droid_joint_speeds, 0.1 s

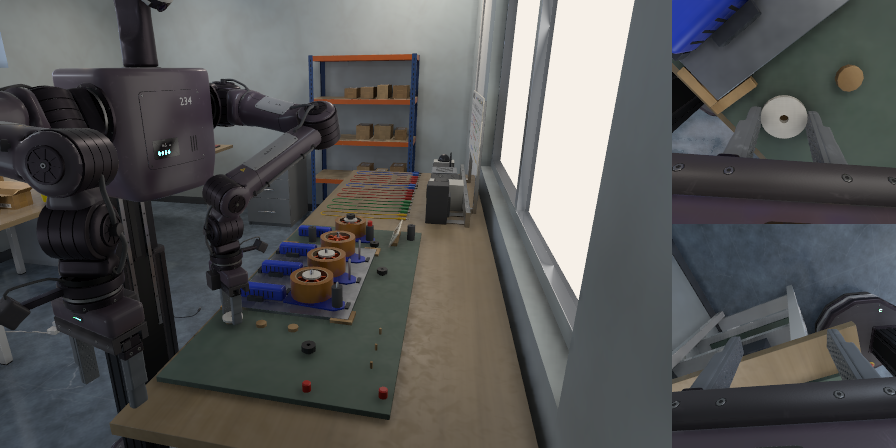R joints 117 73 -125 99 -80 6 24, 441 -424 178, 0 0 -100, -100 0 0, 84. L joints 84 1 -117 108 -66 -14 80, 277 -31 32, 0 0 -100, 90 -43 0, 45. Torso joints 792. Base. Camera 920 -697 551, -46 83 -32, 88 48 -1

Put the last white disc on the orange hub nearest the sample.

[-0.01, 0.00, 0.00, 0.00, 0.02, -0.01, 0.00, 0.23, 0.23, 0.06, 0.17, 0.24, -0.14, 0.18, 0.18, 0.71, 0.007, 0.000, 0.000, 0.00]
